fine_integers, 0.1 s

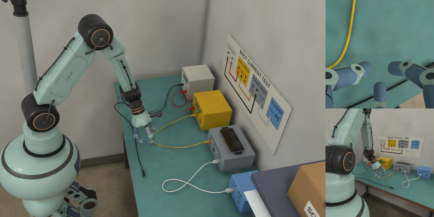R 405 20 69, 23 -39 -89, -73 -68 10, 26, tips 0 -21 147, 18 11 147, -18 11 147. Base. Camera 220 -968 1119, 19 74 -65, 97 -23 2
40543,1974,6905,25949,-10909,5452,2573,0,-2062,14662,1800,1086,14653,-1806,1061,14654,0,0,0

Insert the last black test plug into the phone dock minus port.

38084,-2967,6558,25631,-12569,3965,2569,0,-2118,14659,1771,1075,14641,-1838,1114,14671,-1,-1,-1
